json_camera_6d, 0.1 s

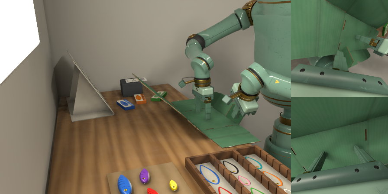R 241 68 1306, 6 96 28, -24 -26 94, 90. L 331 65 1134, -7 61 79, -22 -78 59, 0. Base. Camera 466, -7 -96 -28
{"right": {"position": [0.241, 0.068, 1.306], "rotation": [-0.970, 0.122, -0.211, -0.236, -0.260, 0.936], "gripper": 0.090}, "left": {"position": [0.331, 0.065, 1.134], "rotation": [-0.973, 0.132, -0.189, -0.220, -0.779, 0.587], "gripper": 0.000}, "base": [0.000, 0.000, 0.000]}

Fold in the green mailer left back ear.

{"right": {"position": [0.244, 0.074, 1.309], "rotation": [-0.969, 0.127, -0.212, -0.239, -0.267, 0.933], "gripper": 0.090}, "left": {"position": [0.302, 0.068, 1.092], "rotation": [-0.973, 0.132, -0.189, -0.212, -0.832, 0.513], "gripper": 0.000}, "base": [0.000, 0.000, 0.000]}
